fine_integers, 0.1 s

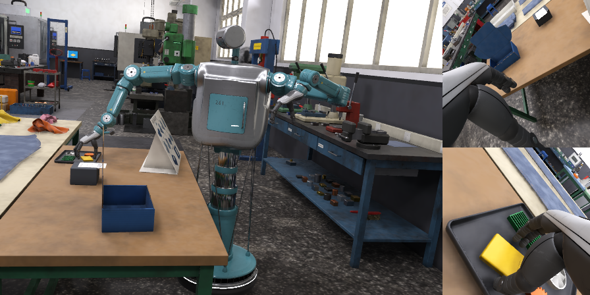R 267 -697 22, 2 -3 -100, 66 -75 4, 66, tips 15 7 124, 21 87 125, 4 88 125. L 385 300 343, 0 0 -100, -64 77 0, 96, tips 15 12 123, 21 -104 125, 4 -106 125. Base. Camera 2244 406 577, -96 -19 -20, -21 97 9
26702,-69724,2164,29089,10955,194,6571,1503,669,12412,2094,8720,12531,400,8759,12543,38455,29984,34303,-10726,29502,-43,9600,1546,1221,12304,2145,-10437,12470,417,-10631,12533,0,0,0

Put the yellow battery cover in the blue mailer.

26688,-69727,1829,29081,10919,186,6566,1502,639,12412,2098,8727,12532,397,8752,12498,38432,30004,34301,-10727,29502,-45,9600,1514,1217,12290,2119,-10506,12452,422,-10653,12530,0,4,2
